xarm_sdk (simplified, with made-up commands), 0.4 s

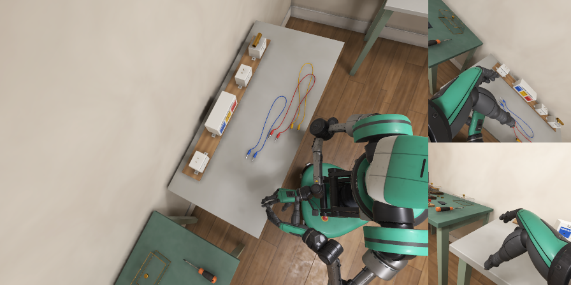R 456 105 122, 56 43 -71, 82 -17 54, 96, tips 15 -12 123, 23 106 124, 6 106 125, -10 41 66, -21 39 59. L 432 101 413, 21 -91 -36, -91 -31 26, 96, tips 15 12 123, 21 -106 124, 4 -106 125, -13 -107 122, -28 -104 102. Base. Camera 494 152 1402, 21 -28 -94, -98 -6 -20
right.set_servo_cartesian([455.7, 104.5, 122.2, 142.6, -26.5, 97.0])
right.set_gripper_position(850)
right.move_thumb(15.1, -12.3, 123.0)
right.move_index(23.2, 105.6, 124.3)
right.move_middle(5.9, 106.3, 125.3)
right.move_ring(-10.2, 40.6, 66.5)
right.move_little(-21.4, 38.6, 59.3)
left.set_servo_cartesian([431.6, 100.7, 412.7, 144.0, -63.6, -38.1])
left.set_gripper_position(850)
left.move_thumb(15.0, 12.0, 123.1)
left.move_index(21.1, -105.6, 124.2)
left.move_middle(4.0, -106.2, 125.3)
left.move_ring(-12.6, -106.9, 121.5)
left.move_little(-28.1, -104.4, 102.2)
base.move(0.0, 0.0, 0.0)

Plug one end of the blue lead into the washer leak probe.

right.set_servo_cartesian([455.7, 104.4, 122.4, 142.6, -26.5, 97.0])
right.move_thumb(14.9, -12.0, 123.1)
right.move_middle(5.5, 106.3, 125.3)
right.move_ring(-9.9, 40.2, 66.8)
right.move_little(-20.8, 38.6, 59.2)
left.set_servo_cartesian([431.2, 100.9, 412.8, 144.0, -63.6, -38.1])
base.move(14.1, -11.3, -2.5)
